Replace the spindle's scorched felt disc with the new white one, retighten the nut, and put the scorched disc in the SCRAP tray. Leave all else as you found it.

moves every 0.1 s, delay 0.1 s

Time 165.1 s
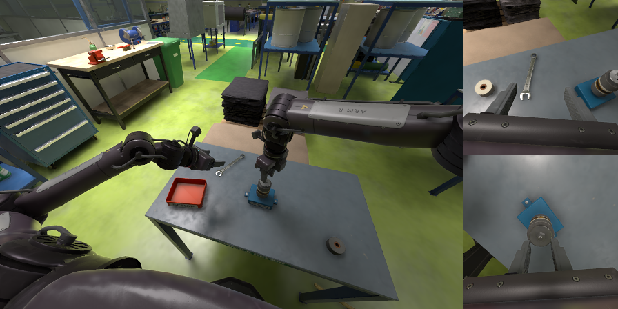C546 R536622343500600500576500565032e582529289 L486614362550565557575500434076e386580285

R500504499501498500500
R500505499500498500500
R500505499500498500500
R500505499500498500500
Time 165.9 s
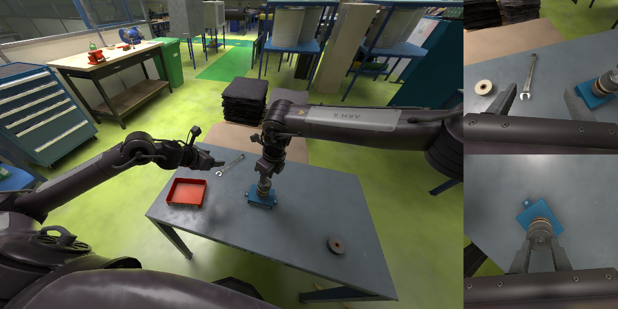C546 R535626343500600500573500569032e582531290 L486614362550565557575500434076e386580285

R501504499
R501505499
R500505498
R500504498
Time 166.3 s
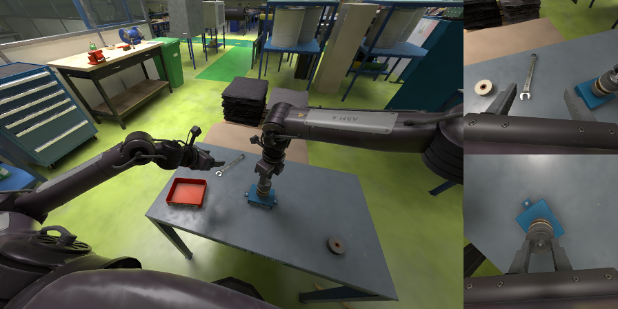C546 R535628343500600500572500569032e582532291 L486614362550565557575500434076e386580285

R501504498
R501507498
R501499499
hold
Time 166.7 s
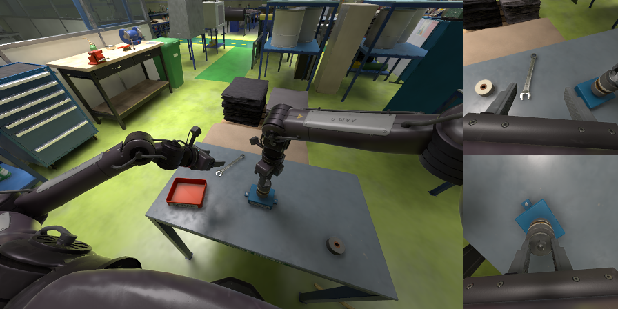C546 R535629344500600500572500569032e582533291 L486614362550565557575500434076e387580285

hold
hold
hold
hold
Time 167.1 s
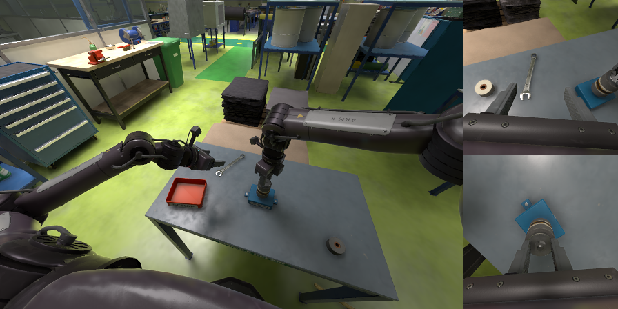C546 R535629344500600500572500569032e582533291 L486614362550565557575500434076e386580285

hold
R500498498500500500468
hold
hold
hold
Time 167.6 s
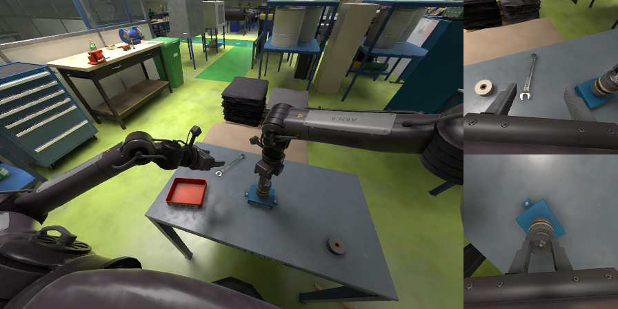C546 R535628343500600500572500569032e582532291 L486614362550565557575500434076e386580285

hold
hold
R501500499501498500500
R501500499501492500500
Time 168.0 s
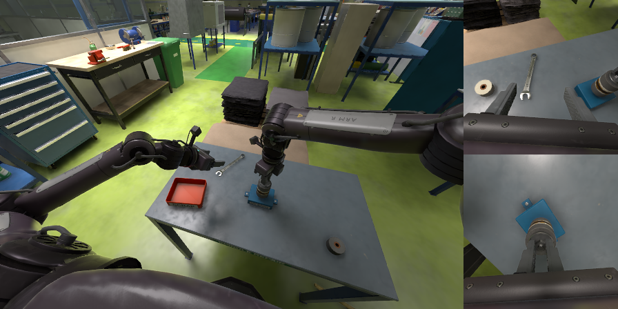C546 R535628343500600500572500570015e582532291 L486614362550565557575500434076e386580285

R501500499500483500500
R501500499500468500500
R501500499500454500500e491488499
R501500499500448500500
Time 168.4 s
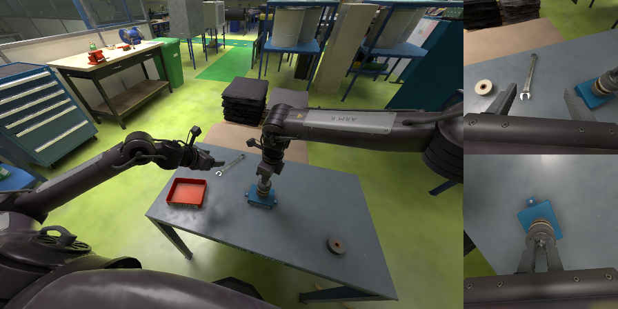C546 R535628344500600500542500591015e580529290 L486614362550565557575500434076e386580285

R501500499501447500500
R501500499501448500500e488486498
R501500499501448500500
R501500499501447500500e492493499
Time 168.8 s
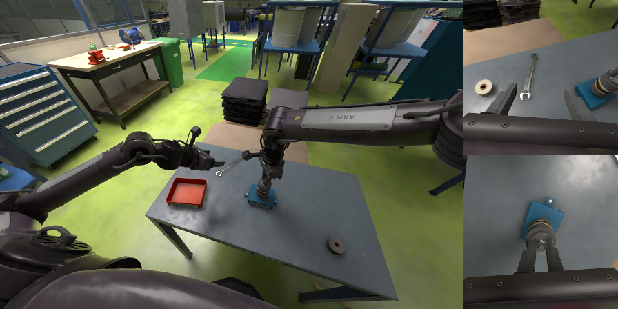C546 R535628343500600500464500593015e576523289 L486615362550565557575500434076e387580285

R501500499501447500500e497499500
R501500500501448500500e498501501
R501500500501448500500e498501501
R501500500501448500500e498501501
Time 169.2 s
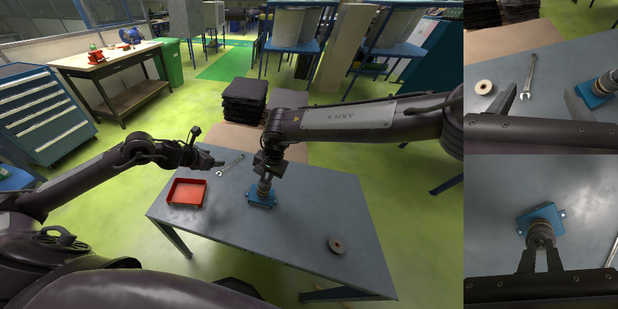C546 R535628343500600500408500539015e575522289 L486614362550565557575500434076e387580285

R501500500501447500500e498501501
R501500500501447500500e498501501
R500500500501448500500e500503501
R500500500501448500500e500504502
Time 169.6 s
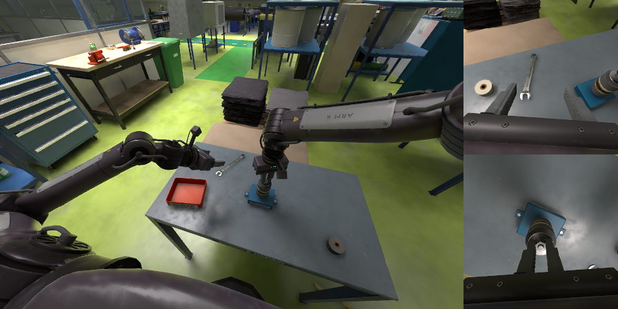C546 R535628343500600500408500460015e575521289 L486614362550565557575500434076e387580285

R500500500501447500500e499502501
R500500500501447500500e499501501
R500500500500448500500e500502501
R500500499500448501500e500502501
